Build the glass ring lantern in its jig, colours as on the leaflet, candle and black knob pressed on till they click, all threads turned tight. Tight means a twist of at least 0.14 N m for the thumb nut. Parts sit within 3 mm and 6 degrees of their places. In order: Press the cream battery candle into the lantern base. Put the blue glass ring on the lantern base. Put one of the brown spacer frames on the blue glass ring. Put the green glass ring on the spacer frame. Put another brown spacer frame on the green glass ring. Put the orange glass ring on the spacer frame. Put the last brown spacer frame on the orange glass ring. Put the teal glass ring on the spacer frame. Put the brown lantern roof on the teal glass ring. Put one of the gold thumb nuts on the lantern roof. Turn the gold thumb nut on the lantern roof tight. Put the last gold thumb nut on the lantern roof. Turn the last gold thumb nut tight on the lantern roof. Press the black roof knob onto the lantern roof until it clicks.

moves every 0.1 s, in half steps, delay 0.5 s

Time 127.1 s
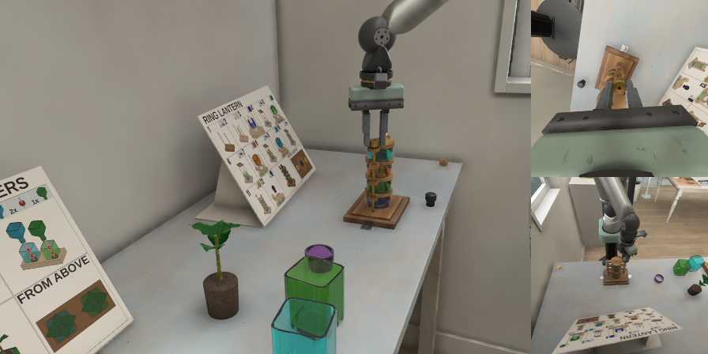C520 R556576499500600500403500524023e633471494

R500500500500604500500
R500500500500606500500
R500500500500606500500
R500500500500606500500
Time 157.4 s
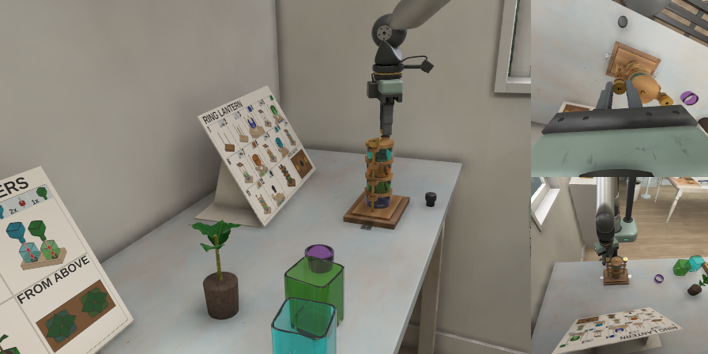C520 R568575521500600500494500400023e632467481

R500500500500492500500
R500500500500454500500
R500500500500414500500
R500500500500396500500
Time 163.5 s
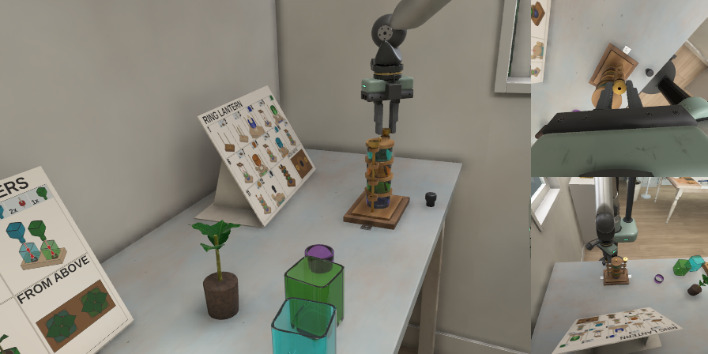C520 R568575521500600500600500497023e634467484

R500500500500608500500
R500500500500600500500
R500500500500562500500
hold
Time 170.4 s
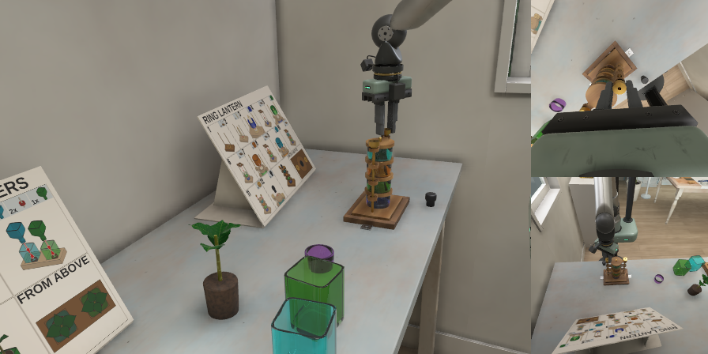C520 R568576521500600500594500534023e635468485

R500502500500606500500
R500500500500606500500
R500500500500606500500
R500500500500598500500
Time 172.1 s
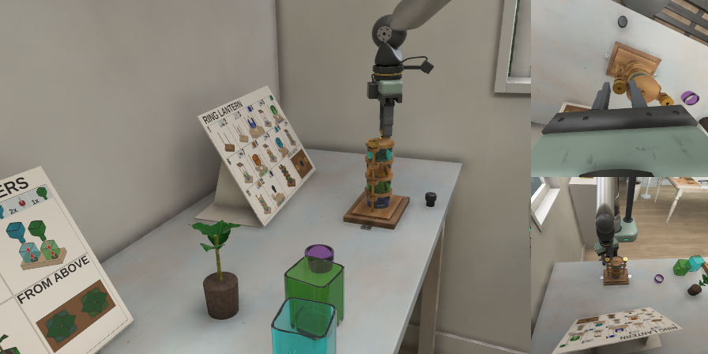C520 R568576521500600500494500400033e632467481

R500500500500394500500
R500500500500394500500
R500500500500394500500e507502516
R500500500500394500500
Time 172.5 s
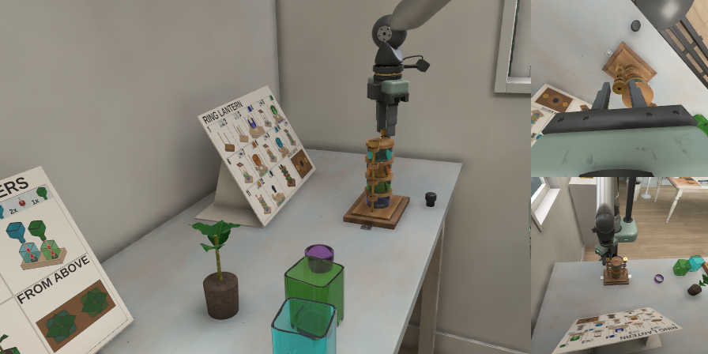C520 R568576521500600500545500411033e632467482

R500500502500394500500
R500500500500394498500
R500500500500394498500
R500500500500394500500
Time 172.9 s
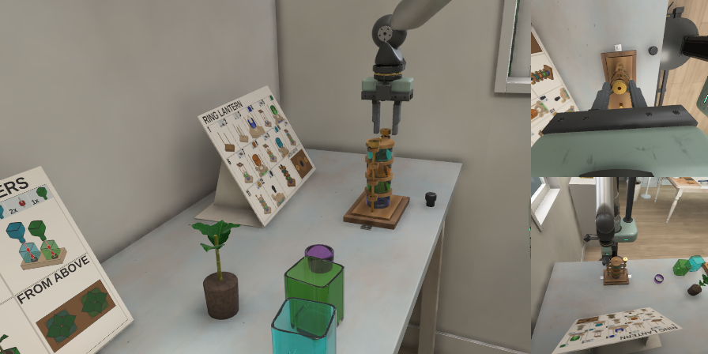C520 R568576521500600500596500471033e634467484

R500500500500394500500
R500500500500394500500
R500500500500394500500
R500500500500394500500e511504518
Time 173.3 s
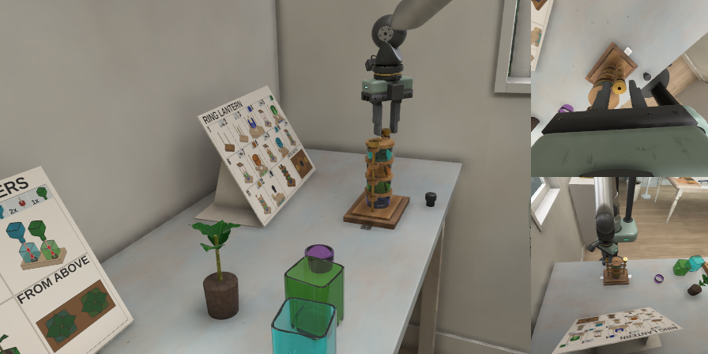C520 R568576521501600500587499549033e635468486

R500500500500394500500
R500500500500394500500
R500500498500394500500
R500500500500394500500
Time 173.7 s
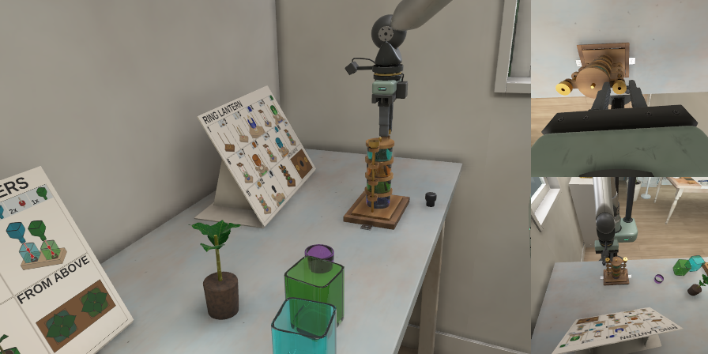C520 R568576521500600500524500597033e636468488

R500500500500394500500
R500502500500394500500
R500502500500394500500e515508529
R500500500500394500500
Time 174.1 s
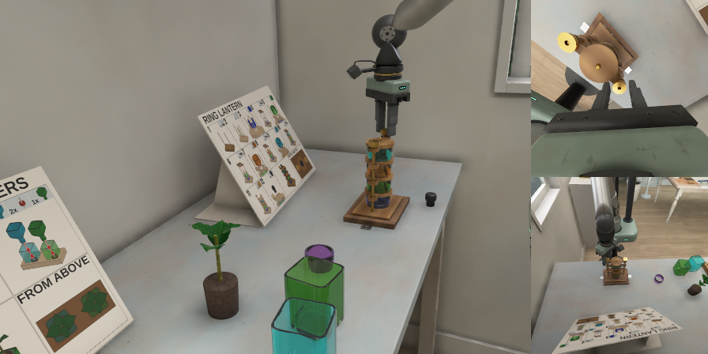C520 R568576521500600500446500584033e639469492

R500500502500394500500
R500500500500418500500
R500500500500462500500
hold
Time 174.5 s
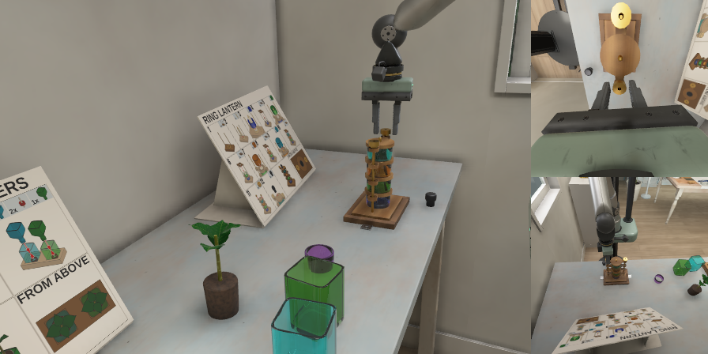C520 R568576521500600500404500529033e640469495

R500500500500500500500
R500500500
R500500500500500500485
hold
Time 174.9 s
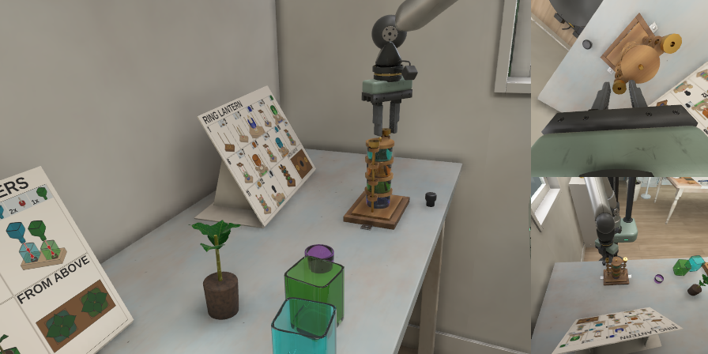C520 R568576521500600500411500454033e643472501

hold
hold
R500500500500524500500
R500500500500568500493
R500500500500596500504
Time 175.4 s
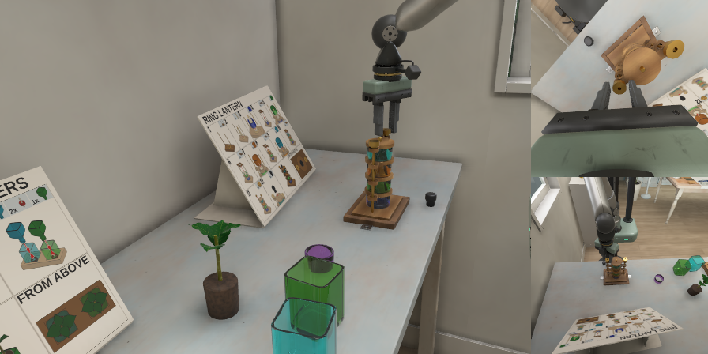C520 R568576521500600500412500453024e643472501

R500500500500604500500
R500500500500606500500
R500500500500606500500
R500500500500606500500
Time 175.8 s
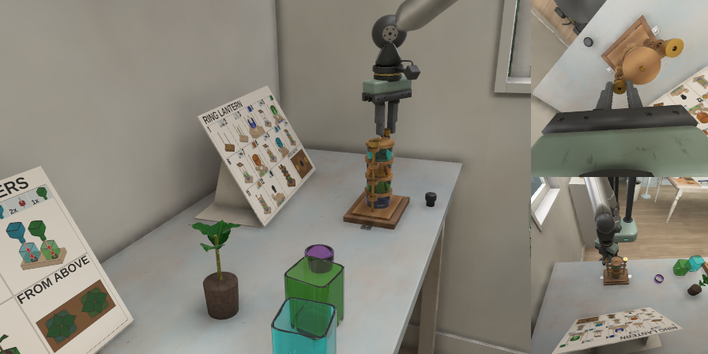C520 R568576521500600500406500467023e642471499

R500500500500606500500
R500500500500606500500e494498490
R500500500500606500500
R500500500500606500500
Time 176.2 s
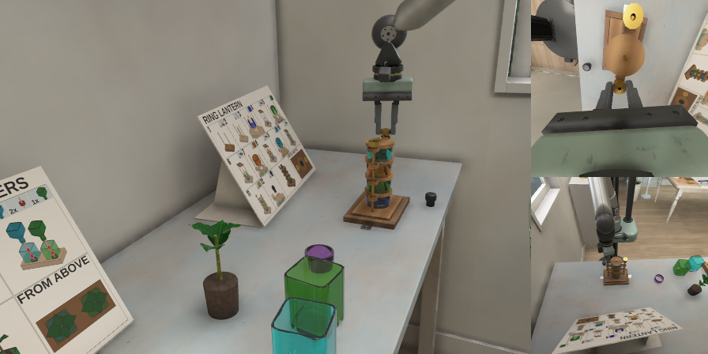C520 R568576521500600500410500544023e639469493

R500500500500606500500
R500500500500606500500
R500500500500606500500
R500500500500606500500
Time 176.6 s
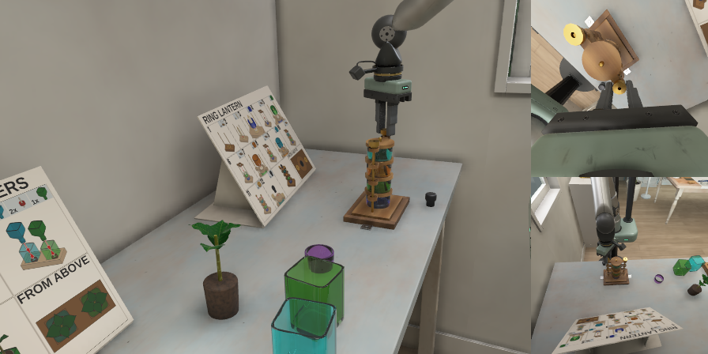C520 R568576521500600500470500595023e637468490

R500500500500606500500
R500500500500606500500
R500500500500606500500
R500500500500606500500
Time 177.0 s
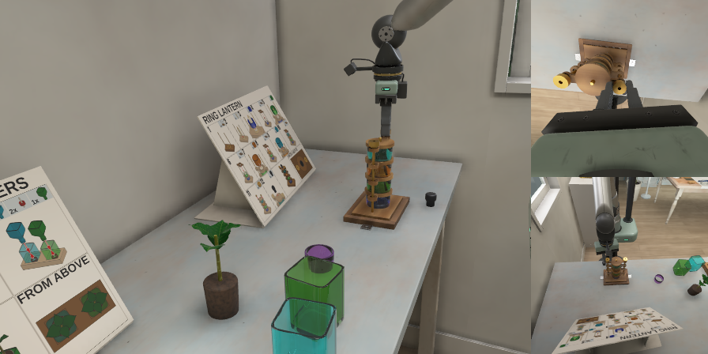C520 R568576521500600500539500592023e636468488

R500500500500606500500
R500500500500606500500
R500500500500606500500e498500498
R500500500500606500500
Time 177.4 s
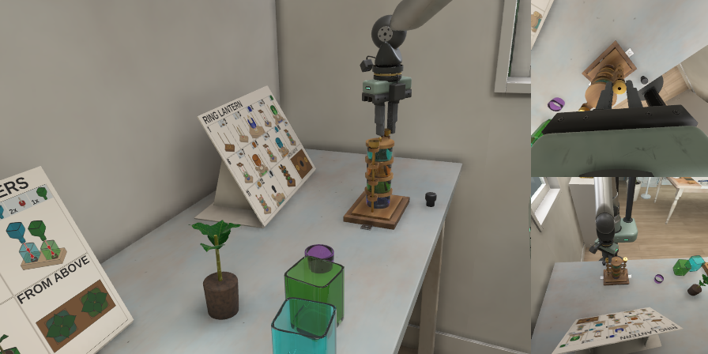C520 R568576521500600500597500526023e634468484

R500500500500606500500
R500500500500606500500
R500500500500608500500
R500500500500582500500
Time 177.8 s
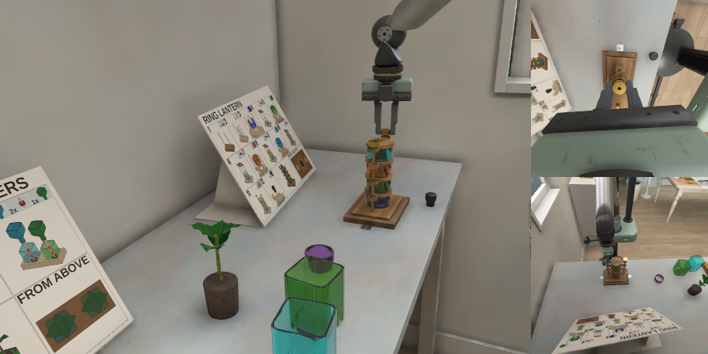C520 R568576521500600500585500448023e633467483

R500500500500540500500
hold
hold
R500500500500498500510
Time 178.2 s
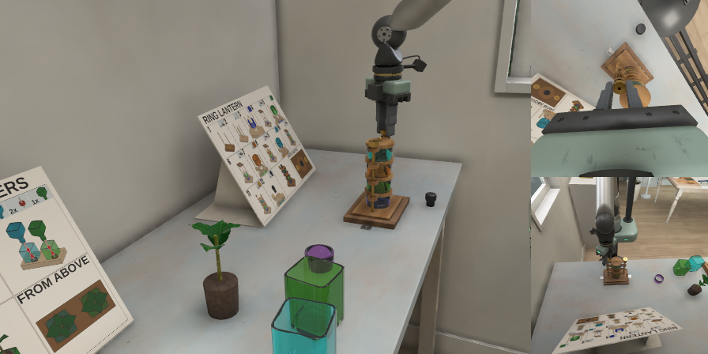C520 R568576521500600500521500402023e632467481

hold
R500500500500500500500
hold
R500500500500492500500
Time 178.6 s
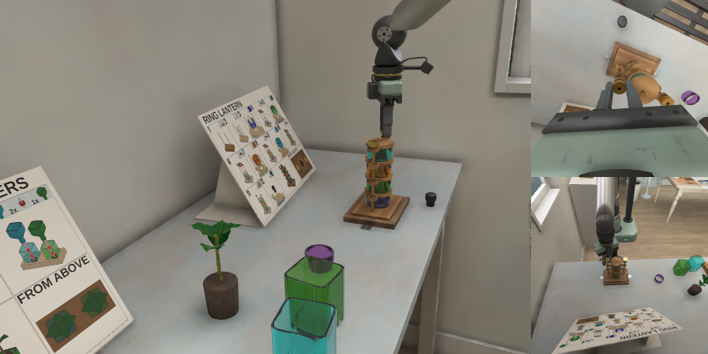C520 R568576521500600500493500400023e631467481

R500500500500454500500
R500500500500414500500
R500500500500396500500
R500500500500390500500
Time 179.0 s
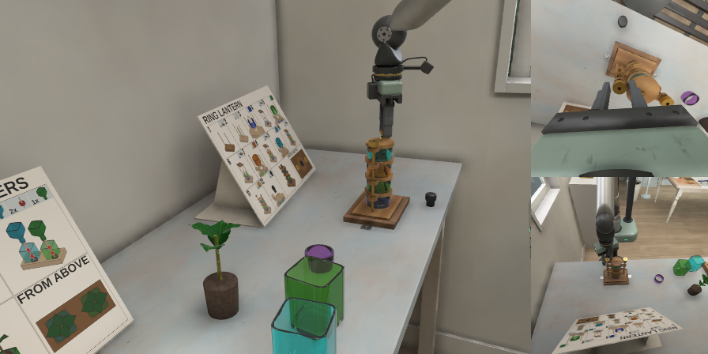C520 R568576521500600500494500400033e631467481

R500500500500390500500
R500500500500392500500
R500500500500392500500e508502514
R500500500500392500500
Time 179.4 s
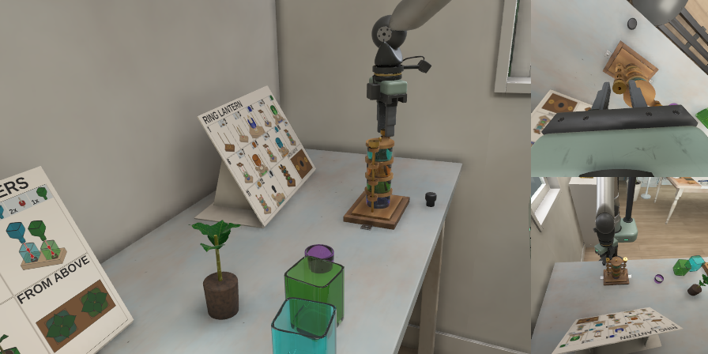C520 R568576521500600500537500407033e632467482

R500500500500392500500
R500500500500390500500
R500500500500390500500
R500500500500392500500
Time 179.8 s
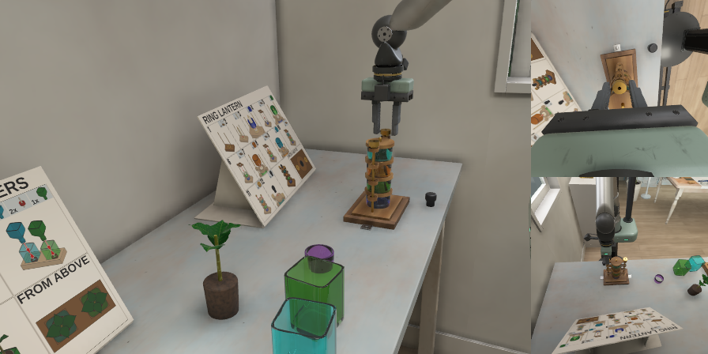C520 R568576521500600500594500465033e633467484

R500500500500392500500
R500500500500392498500
R500500500500390500500e509504518
R500500500500392500500
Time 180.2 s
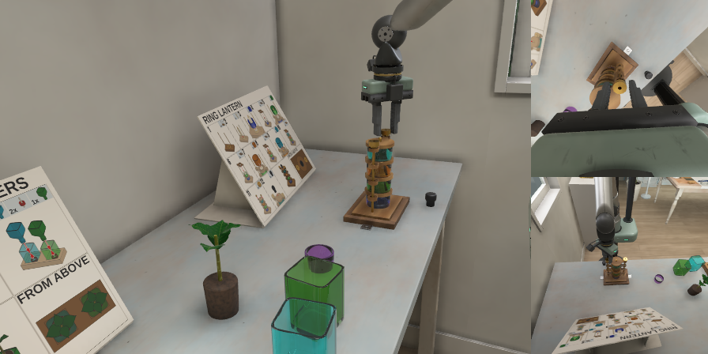C520 R568576521500600500589500545033e635468486

R502500502500392500500
R498500500500390500500
R500500500500392500500
R500500500500400500500
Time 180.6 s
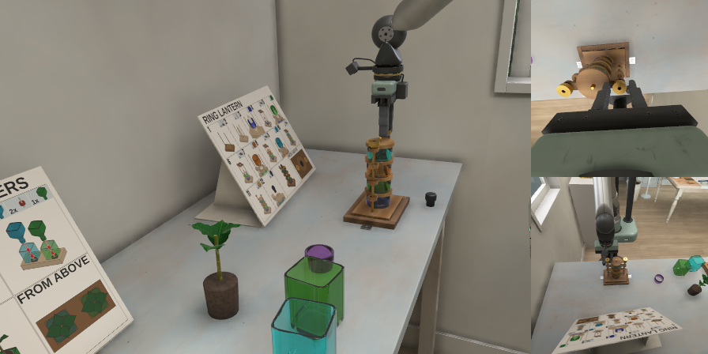C520 R568576521500600500527500596033e636468488

R500500500500438500500
R500500500500478500500
hold
hold
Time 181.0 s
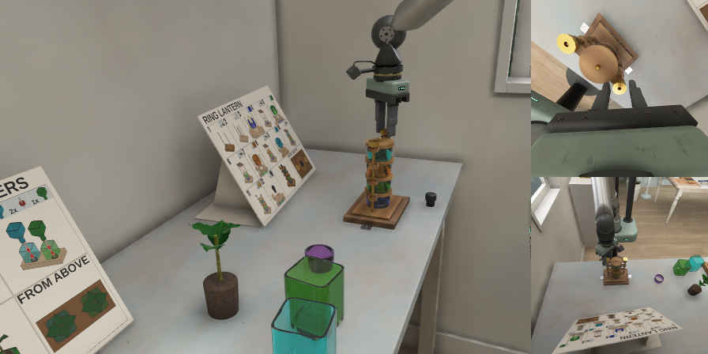C520 R568576521500600500447500585033e638469492

R500500500500500500483
hold
hold
hold
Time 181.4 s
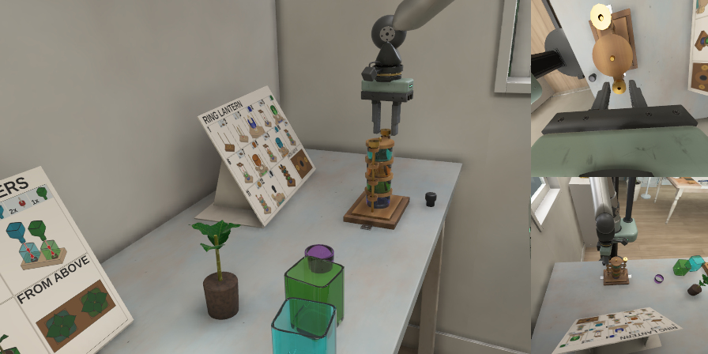C520 R568576521500600500419500559033e639469493

R500500500500508500492
R500500500500544500500
R500500500500584500500e494498492
R500500500500602500500
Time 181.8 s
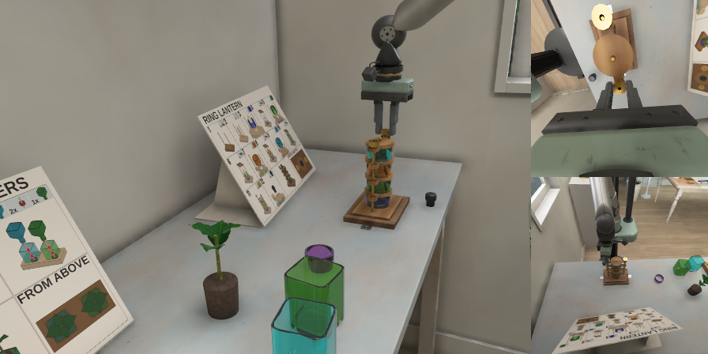C520 R568576521500600500419500559023e639469493

R500500500500604500500
R500500500500606500500
R500500500500606500500
R500500500500604500500
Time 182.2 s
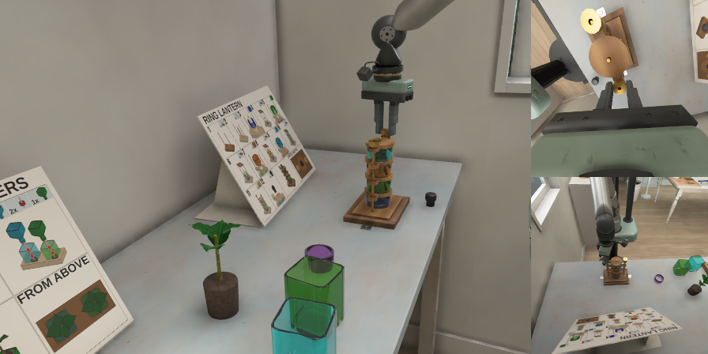C520 R568576521500600500443500582023e638469492

R500500500500604500500
R500500500500606500500
R500500500500606500500
R500500500500604500500
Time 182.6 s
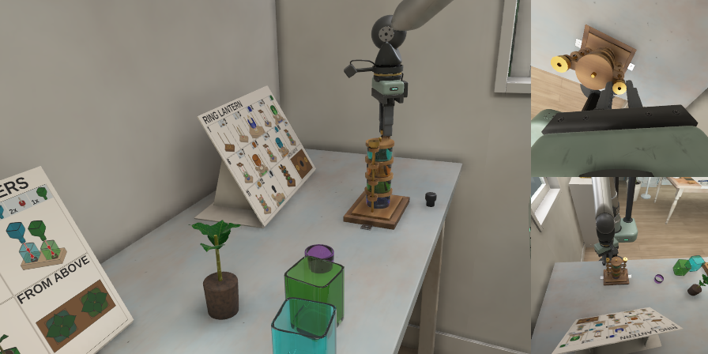C520 R568576521500600500519500598023e636468488

R500500500500604500500
R500500500500606500500
R500500500500606500500e498500498
R500500500500604500500
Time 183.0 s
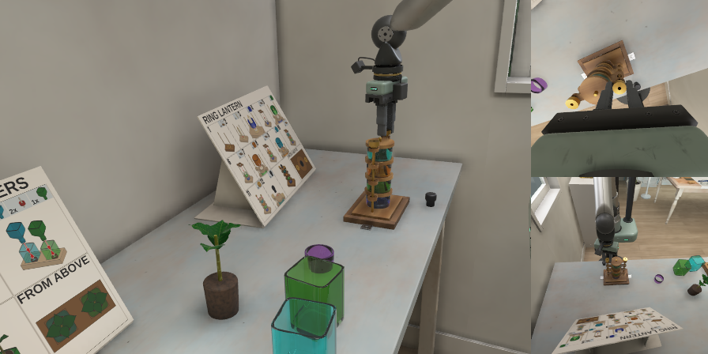C520 R568576521500600500584500555023e634468486

R500500500500604500500
R500500500500606500500
R500500500500606500500
R500500500500604500500
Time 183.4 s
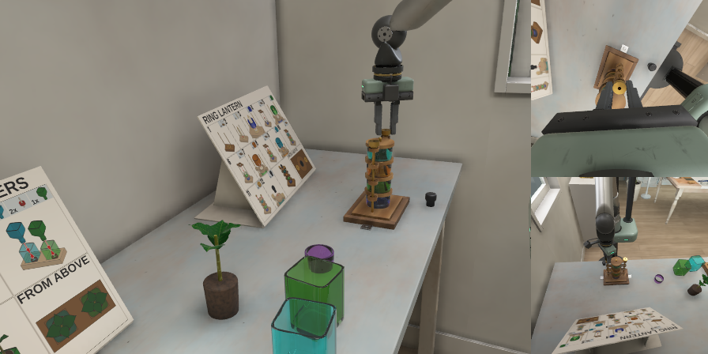C520 R568576521500600500598500478023e633468484

R500500500500600500500
R500500500500584500500
R500500500500564500500
R500500500500546500500
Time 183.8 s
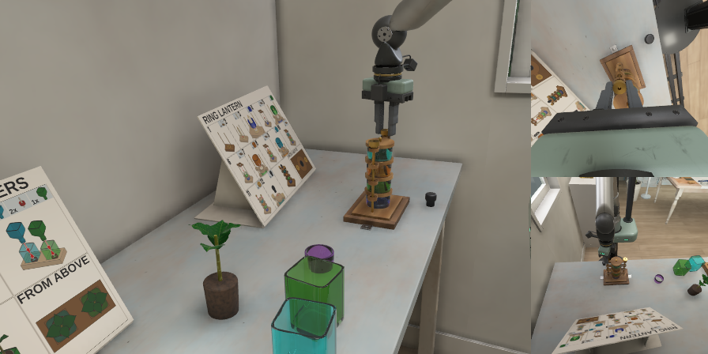C520 R568576521500600500552500415023e632467482

R500500500500534500500
R500500500500520500500
hold
hold
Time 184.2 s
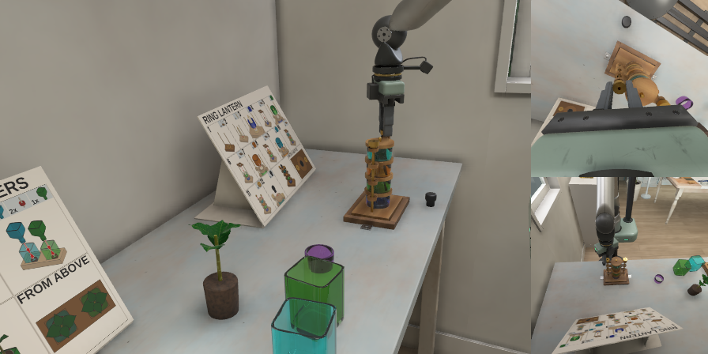C520 R568576521500600500493500400023e631467480

R500500500500502500513
hold
hold
hold
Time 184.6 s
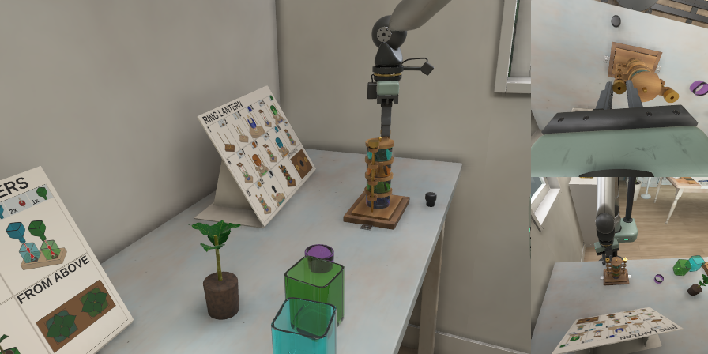C520 R568576521500600500478500402024e631467480

hold
hold
R502476500500498500500
R506456498500492500500
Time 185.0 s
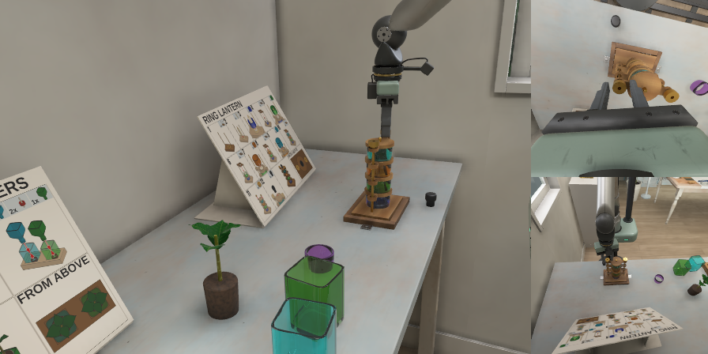C520 R568576521500600500477500403037e631467480

R524466493500482500500
R544496490500470500510
R561528486500452500500
R571554484500438500500
R569568484500430500500
R563572486500428500500
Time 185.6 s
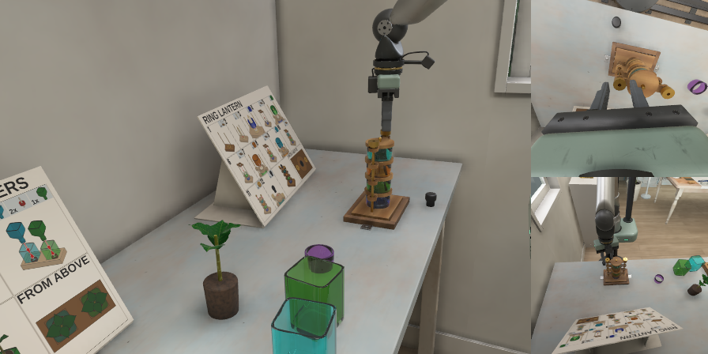C520 R569570521499600500482500402037e635466477

R552578488500428498500
R544586490500430498500
R534592493500438500500
R522590495500448500500e458524565
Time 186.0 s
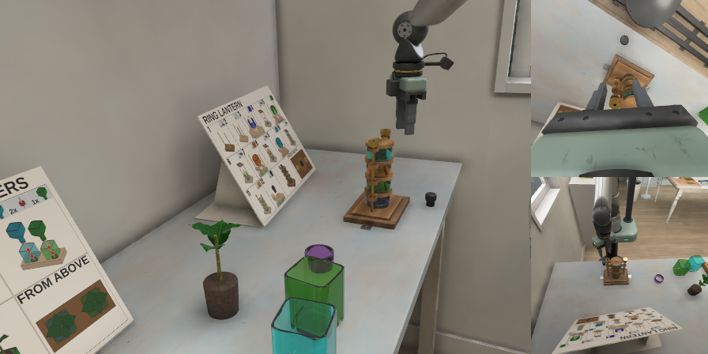C520 R582578518499600500521500402047e641464475

R510572498500470500500e462524557
R504548500500490500500
R500526500500498500500
R500510500
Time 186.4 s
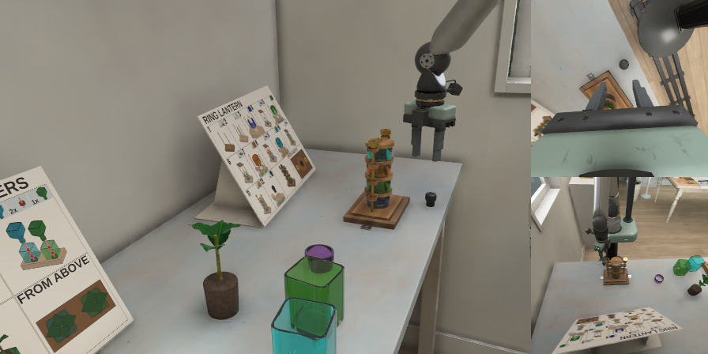C520 R594596515500600500568500427047e635467482

R500502500
R500502500
hold
R500500500
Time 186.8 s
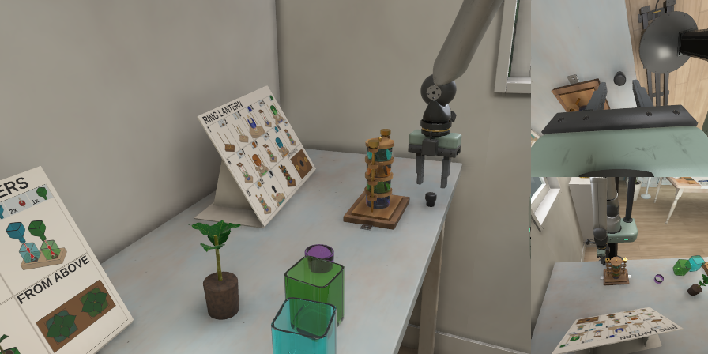C520 R596610515500600500581500441047e628471491

hold
hold
R500520500
R500538500
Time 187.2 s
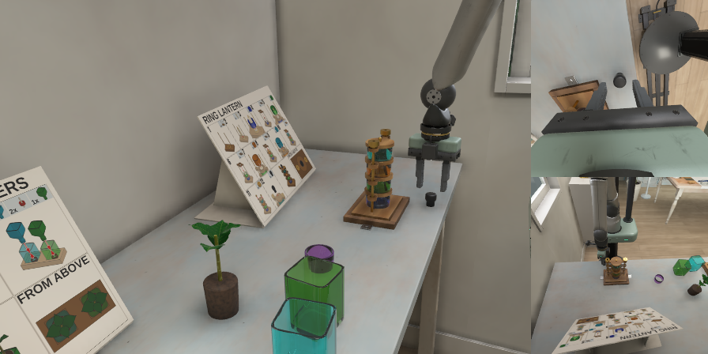C520 R596611515500600500581500441047e628471492

R500534500
R500518498
R500510500
R500508500
hold
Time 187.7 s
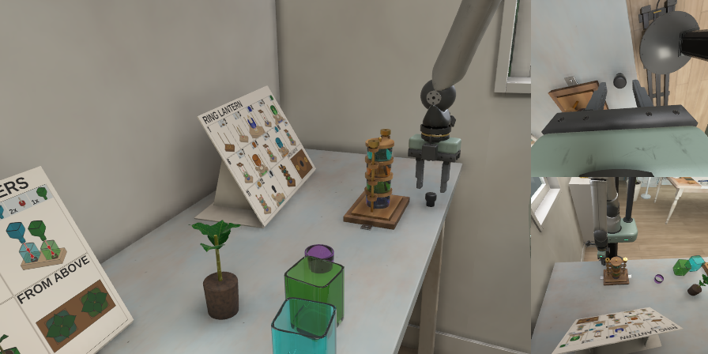C520 R596614515500600500581500441047e624473494

hold
R500500500500500500460
R500500500500500500460
R500500500500500500471
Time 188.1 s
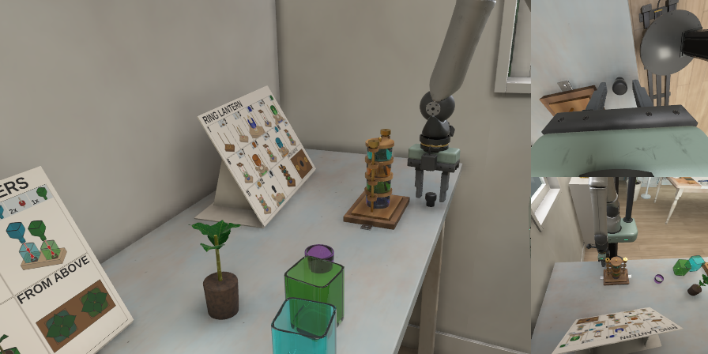C520 R596618515500600500581500441047e622475496

hold
hold
hold
R500480500500498500500
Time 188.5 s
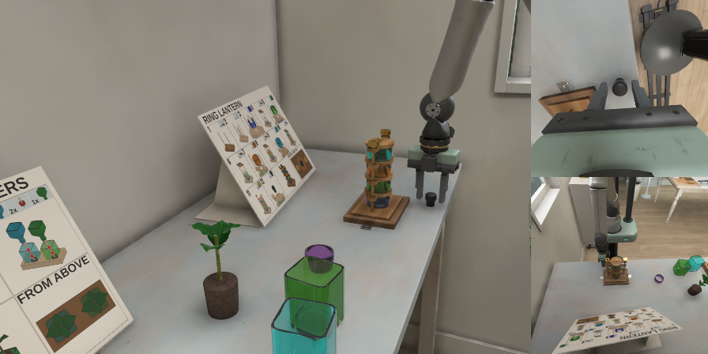C520 R596619515500600500581500441025e622475496

R500454500500492500500
R496428498500480500500
R488412498500466500500
R478402497500454500500
R468402497500446500500
R458406495498442498500
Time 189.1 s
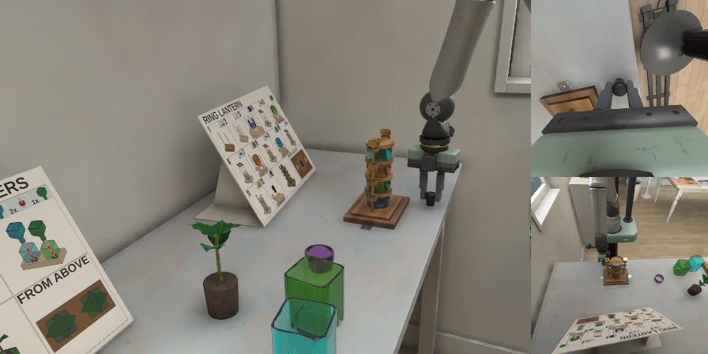C520 R596615515500600500582500442025e626473493

R448408494498440498500
R438412492500440500500
R432418492500440500500
R428424492500442500500
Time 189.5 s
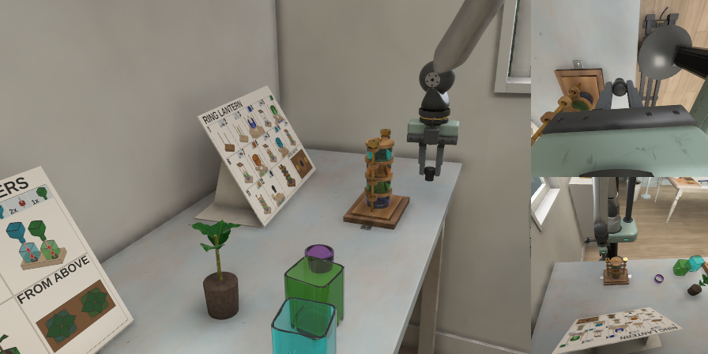C520 R592596514500600500594500467025e639465480

R426432491498446500500
R430452490500458500500
R440476492500470500500
R462506495500482500500
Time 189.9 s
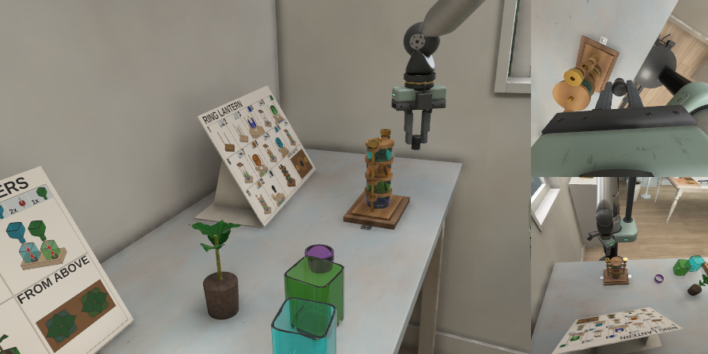C520 R580576512500600500599500512025e642464474

R486528500500492500500
R498524500500496502500
R500512500
hold
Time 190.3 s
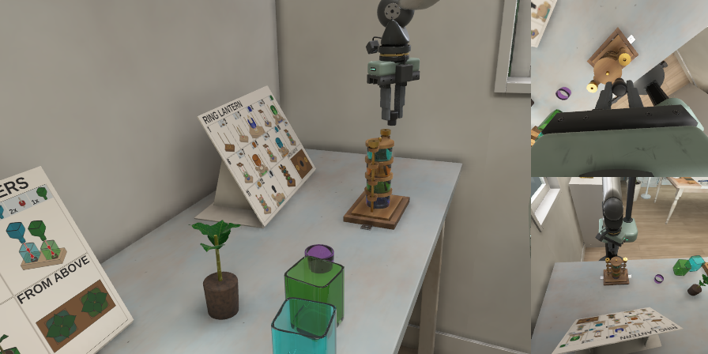C520 R565563510501600500588499547025e638465477

hold
R500500500
hold
hold
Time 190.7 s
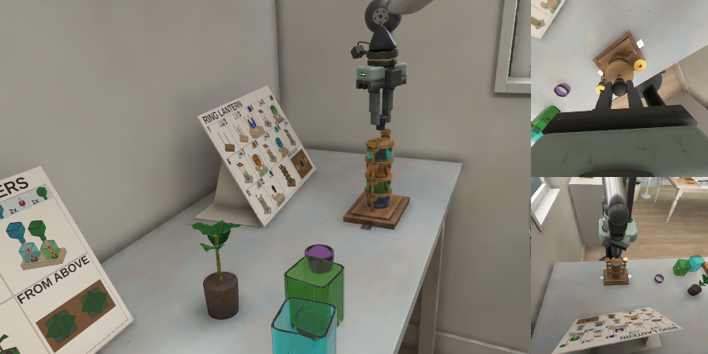C520 R562567510500600500585500553025e636466479

R500504500
R500508500
R500510500
R500510500
R500512500500502500500
R500512500
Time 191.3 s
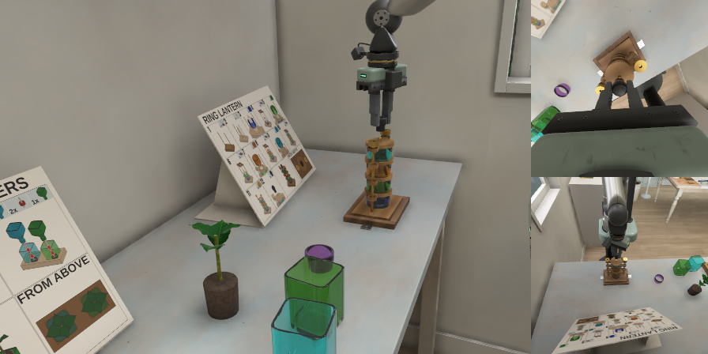C520 R562567510500600500585500553025e635466479

R500510500
R500510500
R500512500
R500512500
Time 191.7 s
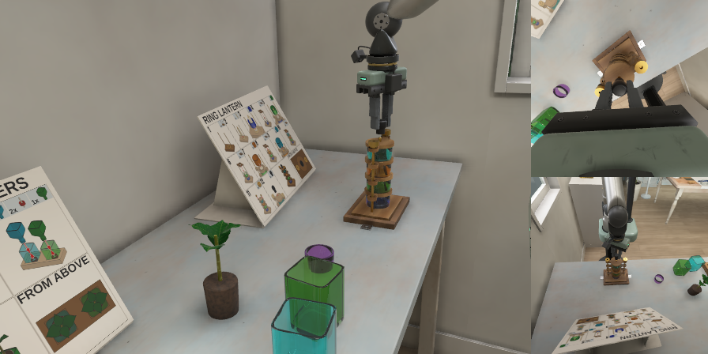C520 R562569510500600500585500553025e634466480

R500510500
R500510500
R500512500
R500516500
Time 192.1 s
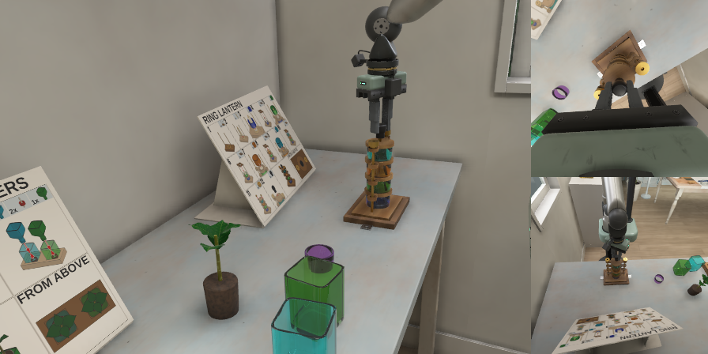C520 R562572510500600500585500552025e633467481

R500520500
R500524500e493506516
R500526500
R500500500
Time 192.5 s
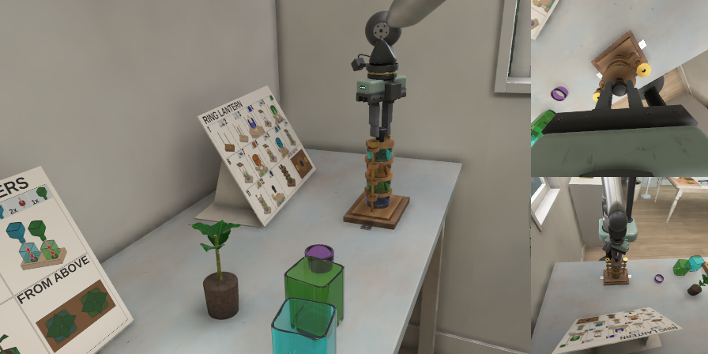C520 R562574510500600500585500552025e633467481

hold
R500502500
hold
hold
